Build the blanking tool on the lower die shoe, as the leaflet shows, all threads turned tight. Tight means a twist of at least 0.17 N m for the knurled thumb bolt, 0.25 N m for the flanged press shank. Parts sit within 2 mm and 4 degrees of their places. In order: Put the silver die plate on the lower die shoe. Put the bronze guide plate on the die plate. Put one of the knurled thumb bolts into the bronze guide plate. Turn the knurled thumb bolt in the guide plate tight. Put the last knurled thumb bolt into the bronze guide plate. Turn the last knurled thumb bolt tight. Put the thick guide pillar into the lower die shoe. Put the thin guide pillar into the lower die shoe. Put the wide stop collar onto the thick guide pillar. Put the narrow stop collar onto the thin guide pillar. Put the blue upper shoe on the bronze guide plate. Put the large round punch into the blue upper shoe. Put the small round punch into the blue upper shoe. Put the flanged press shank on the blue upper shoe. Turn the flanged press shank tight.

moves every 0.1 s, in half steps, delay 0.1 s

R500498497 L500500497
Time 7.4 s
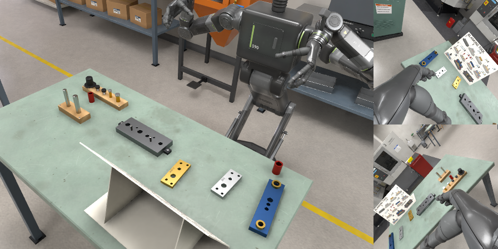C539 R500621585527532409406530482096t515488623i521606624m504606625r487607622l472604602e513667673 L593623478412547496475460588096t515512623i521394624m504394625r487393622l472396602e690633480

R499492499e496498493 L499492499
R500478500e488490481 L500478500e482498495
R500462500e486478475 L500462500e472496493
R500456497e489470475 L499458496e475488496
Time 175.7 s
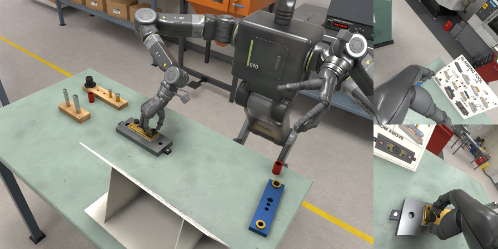C539 R478688470500600501418500443024t514527624i524565625m506565625r490543556l478542551e467615552 L575613408412547497476460589096t515512623i521394624m504394625r487393622l472396602e665631408

R502498502498408498500t500501500r500499503l500499503e510480558
R502498500498424498500i500501500r500498507l501498506
R500496498498432500500l501500503
R500498500498438500500r500500503l500500503
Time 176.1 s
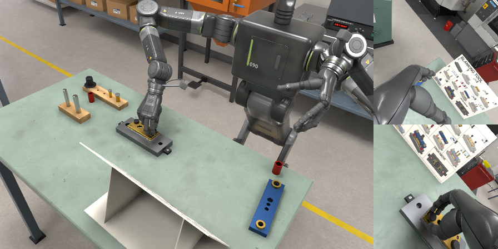C539 R479688470500600501473501404025t514527624i524566625m506566625r490541560l478540554e468611565 L575613408412547497476460589096t515512623i521394624m504394625r487393622l472396602e666631408

R498498500498442500500r500500502l500500502
R500498500500446500500r500500502e498516498
R500498500500446500500e496536499
R502500502500440500500r500500502l501500501e497546495 Le498500500
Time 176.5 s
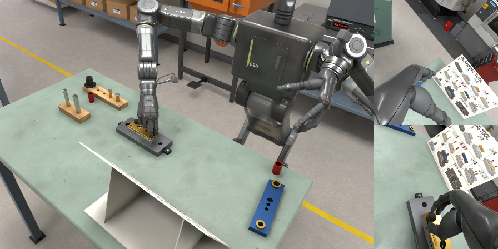C539 R478688470500600500515500401025t515527624i524566625m506566625r490541564l478540558e468611566 L575613408412547497476460589096t515512623i521394624m504394625r487393622l472396602e665631408

R500498500500430500500r500499501e496552481
R502498500500420500500l500500501
R502498500500410500500
R502498498498398500500
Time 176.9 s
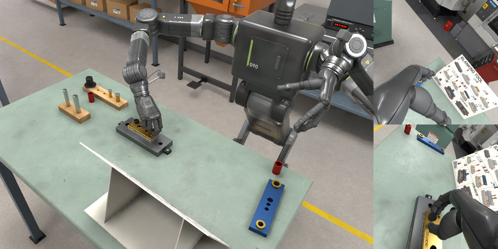C539 R478688471500600501560501420024t515527624i524566625m506566625r490540566l479540559e467621562 L575613408412547497476460589096t515512623i521394624m504394625r487393622l472396602e665631408

R502500500500390500500
R502502500500388500500
R500500500502416500500e508502418
R500500500502460500500
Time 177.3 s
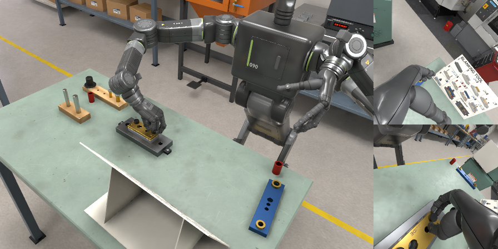C539 R479688470500600499599500485024t515527624i524566625m506566625r490540566l478539559e467625544 L575613408412547497476460589096t515512623i521394624m504394625r487393622l472396602e665631408

hold
R501498504
hold
Rt500504500i500495500m500495500
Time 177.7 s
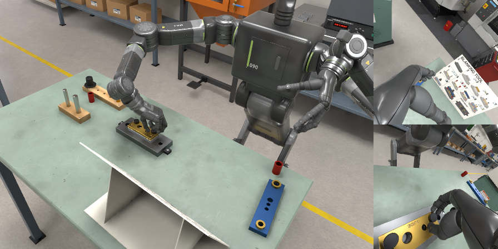C539 R479688470500600500600500502024t515527624i524566625m506566625r490540566l478539559e468625539 L575613408412547497476460589096t515512623i521394624m504394625r487393622l472396602e665631408

hold
R502498502500502500500t500504500i500495500m500495500
R502498502500506500500t500504500i500495500m500500499
R500498502500512500500t501503499i500498499m500498499
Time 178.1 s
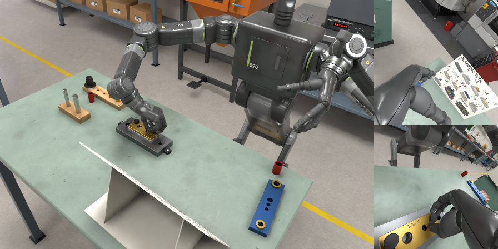C539 R479689470500600500600500502018t515530624i524562625m506563626r490540566l478539559e468625539 L575613408412547497476460588096t515512623i521394624m504394625r487393622l472396602e665631408

R500498502500518500500t502511497i499496498m500494497r500501498l501500498
R502498502500542502500t502513496i499494498m499492497r500500497
R502498502500576502500r500500497l501500497
R500498502498598500500i499494498r500500497e496488591
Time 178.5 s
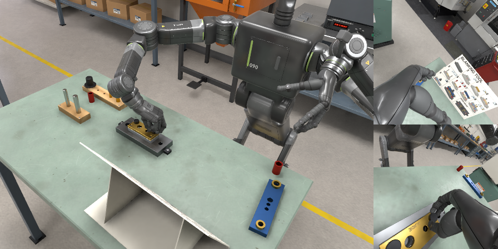C539 R479689470500600500599500485015t515532624i524561625m506562625r490540564l479540558e467625544 L575613408412547497476460588096t515512623i521394624m504394625r487393622l472396602e665631408

R500498502498604500500t502514496i498493498m500492498r500500497l501500498
R500498502498598500500t502516495i498492497m500491497r500500497l500500498
R500498502498588500500t502517494i498490497m500490496r500500497l500500498e505474559
R500498502500580500500l500500498
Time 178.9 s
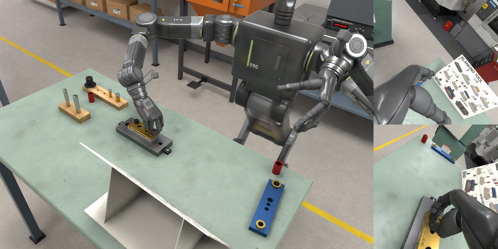C539 R479689470500600500565500424014t515533624i524561625m506562625r490540561l479540555e467622561 L575613408412547497476460589096t515512623i521394624m504394625r487393622l472396602e665631408

R500498502500574500500r500501497l500501498
R500498502500568500500l500501498
R500498502500564500500
R500498502500566500500e503514507
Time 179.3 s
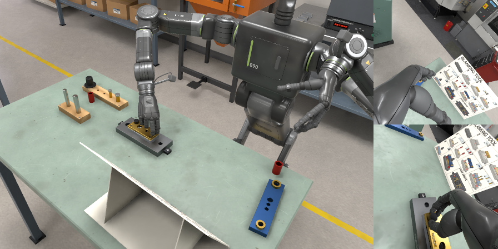C539 R479689470500600500516500401014t515533624i524561625m506562625r490541558l479540552e468618568 L575613408412547497476460589096t515512623i521394624m504394625r487393622l472396602e665631408

R500498502500570502500t501516494r499501499l500501499
R498498502500572502500
R498498502500582500500
R498498502500594500500r500502499e492512443
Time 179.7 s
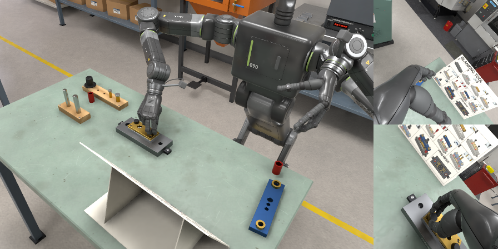C539 R479689470500600500467500406014t515533624i524561625m506562625r490541556l478541551e468621568 L575613408412547497476460589096t515512623i521394624m504394625r487393622l472396602e665631408

R498498502500600500500
R498498502502604500500
R498498502502606500500e501512398
R497498503502606500500
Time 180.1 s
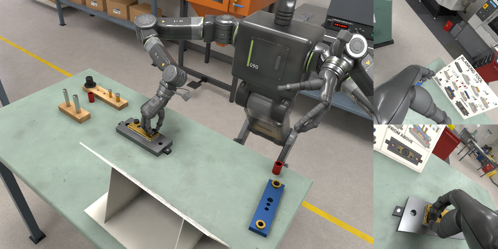C539 R479689470501600499413500450014t515532624i524560625m506561625r490543556l478542551e467624553 L575613408412547497476460588096t515512623i521394624m504394625r487393622l472396602e665631408

R497498503502606500500e513512405
R499498504502604500500t501518494i498492497m500493497e516488409
R499496504502578500500e516476430
R499496506502538500500
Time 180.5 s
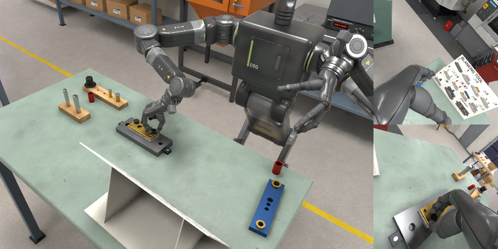C539 R479689470501600499401501515014t515531624i524560625m506561625r490543556l478542551e469625533 L575613408412547497476460588096t515512623i521394624m504394625r487393622l472396602e665631408

R499496506500510500500
hold
hold
R499496504500492500500t501514496i499494498m500494498
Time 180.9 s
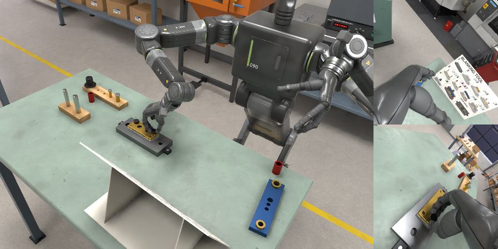C539 R479689470500600500409500540014t515531624i524560625m506561625r490543556l478542551e470623529 L575613408412547497476460588096t515512623i521394624m504394625r487393622l472396602e665631408

R499494504500482500500t500505499i500498499m500498499
R499494506500462500500t500499500i500501500m500501500e492484525
R499494504500442500500t499499500
R499496504498416500500t499499500i500502500m500502500
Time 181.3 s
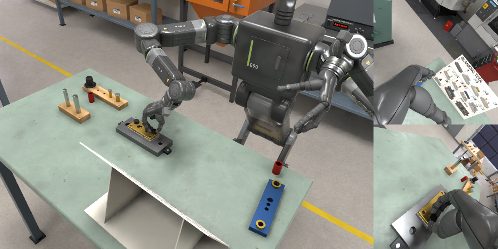C539 R479689470500600500404500528016t516530624i524561625m507561625r490543556l478542551e469622531 L575613408412547497476460588096t515512623i521394624m504394625r487393622l472396602e665631408

R500498502498398500500t499499500i500502500m500503500e484480591
R501498504500390500500i500502500m500503500
R502498502500390500500t500499499
R502498500498390500500e501488605
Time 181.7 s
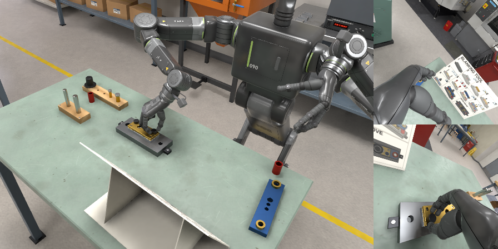C539 R478688470500600501407500462021t515528624i524563625m507564625r490543556l478542551e467618547 L575613408412547497476460589096t515512623i521394624m504394625r487393622l472396602e665632408

R504498501498390500500t500501500i500502500m500501500r500499501l500500501
R503496503498404500500t500501500e506480565
R502496502498418500500r500500501
R502496500496426499500
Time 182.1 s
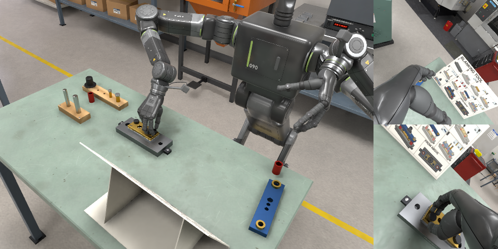C539 R479689471500600502458502409023t515528624i524565625m507565625r490542556l478542552e467616565 L575613408412547497476460589096t515512623i521394624m504394625r487393622l472396602e665631408

R502498500496432499500
R500496500498438500500
R498498498498442500500
R500498498498438500500e497530493 Le498500500
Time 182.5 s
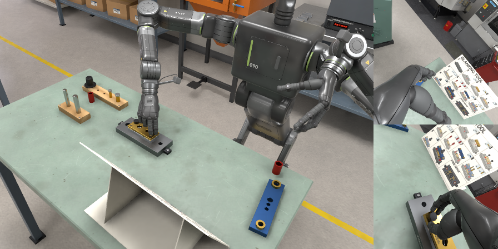C539 R479688471500600501506501400023t515528624i524566625m507566625r490543557l478542552e468613567 L575613408412547497476460589096t515512623i521394624m504394625r487393622l472396602e665631408

R502498500500430500500e497552487
R502498502500424500500t500499500r500498504l501498503e497554479
R502498500498418500500r500499504l500499503e496544456
R502498500500406500500i500501500r500500504l501497504
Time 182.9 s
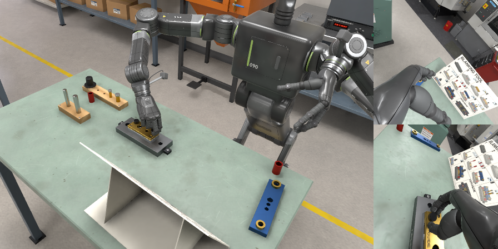C539 R479688471500600501547501412023t515528624i524566625m507566625r490543557l478542552e467621564 L575613408412547497476460589096t515512623i521394624m504394625r487393622l472396602e665631408

R502498498500394500500r500500503l501498503
R500500498500390500500l501499503
R500502500500410500500r500500502
R502500500500452500500t500500501r500500502
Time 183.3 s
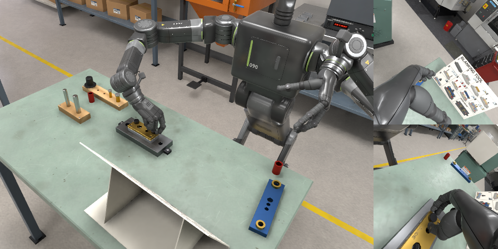C539 R479688470500600500596500472024t515527624i524566625m506566625r490541563l479538557e467627548 L575613408412547497476460589096t515512623i521394624m504394625r487393622l472396602e665631408

Rl500500501
Rl500500501
Rm500501500r500499501l500500501
Rt500506500i500495500m500495500r500499502
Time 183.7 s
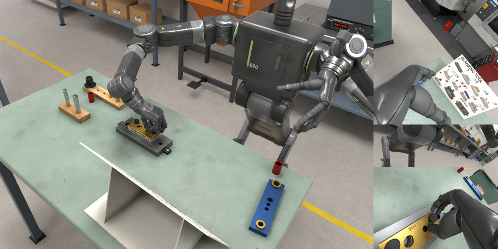C539 R479689470501600500600499493024t515527625i524567625m506566625r490541564l479539559e468628542 L575613408412547497476460589096t515512623i521394624m504394625r487393622l472396602e665631408

R502500502
R501500504500502502500t500506500i500495500
R501498504500506502500t500501499i500495500m499500500
R502498502500510500500i500495500
